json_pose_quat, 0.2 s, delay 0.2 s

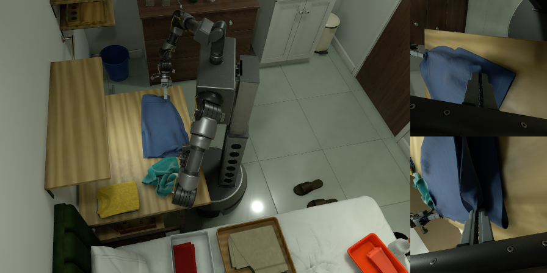R 348 -251 782, -11 76 -64, 5 -64 -77, 4. L 180 139 786, 11 -76 -65, -12 63 -76, 4. Base. Camera 88 1170 2429, -1 -57 -82, -100 -6 5
{"right": {"position": [0.348, -0.251, 0.782], "rotation": [0.425, -0.903, -0.045, 0.039], "gripper": 0.004}, "left": {"position": [0.180, 0.139, 0.786], "rotation": [0.024, -0.080, 0.904, -0.420], "gripper": 0.004}, "base": [0.000, 0.000, 0.000]}

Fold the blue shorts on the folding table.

{"right": {"position": [0.347, -0.251, 0.779], "rotation": [0.424, -0.904, -0.049, 0.037], "gripper": 0.005}, "left": {"position": [0.178, 0.140, 0.782], "rotation": [0.024, -0.077, 0.904, -0.419], "gripper": 0.005}}
